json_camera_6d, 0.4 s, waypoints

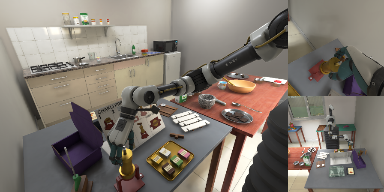R -70 219 526, 4 91 42, -48 39 -79, 62, tips 15 8 124, 24 85 125, 6 85 125, -10 40 66, -21 39 60. Base. Camera 594, -5 -91 -41
{"arm": {"position": [-0.070, 0.219, 0.526], "rotation": [0.876, 0.169, -0.452, -0.480, 0.387, -0.787], "gripper": 0.062, "thumb": [0.015, 0.008, 0.124], "index": [0.024, 0.085, 0.125], "middle": [0.006, 0.085, 0.125], "ring": [-0.010, 0.040, 0.066], "little": [-0.021, 0.039, 0.060]}, "base": [0.000, 0.000, 0.000]}

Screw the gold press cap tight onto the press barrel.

{"arm": {"position": [-0.071, 0.218, 0.526], "rotation": [0.961, -0.151, 0.230, 0.272, 0.394, -0.878], "gripper": 0.062, "thumb": [0.014, 0.009, 0.124], "index": [0.024, 0.085, 0.125], "middle": [0.006, 0.085, 0.125], "ring": [-0.010, 0.040, 0.066], "little": [-0.021, 0.039, 0.060]}, "base": [0.000, 0.000, 0.000]}
